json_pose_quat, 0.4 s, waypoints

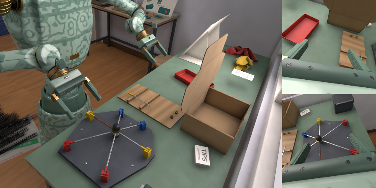R 496 -248 160, 82 1 -57, 1 -100 0, 110. L 500 251 159, 82 0 -57, 1 -100 1, 110. Base. Camera 893 -574 596, -40 69 -60, 83 56 9
{"right": {"position": [0.496, -0.248, 0.160], "rotation": [0.003, -0.887, -0.002, -0.461], "gripper": 0.110}, "left": {"position": [0.500, 0.251, 0.159], "rotation": [0.001, 0.885, 0.005, 0.466], "gripper": 0.110}, "base": [0.000, 0.000, 0.000]}

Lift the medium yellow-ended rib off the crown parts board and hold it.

{"right": {"position": [0.496, -0.249, 0.159], "rotation": [0.006, -0.886, -0.003, -0.463]}, "left": {"position": [0.500, 0.250, 0.160], "rotation": [0.004, 0.885, 0.006, 0.466]}, "base": [0.000, 0.007, -0.025]}
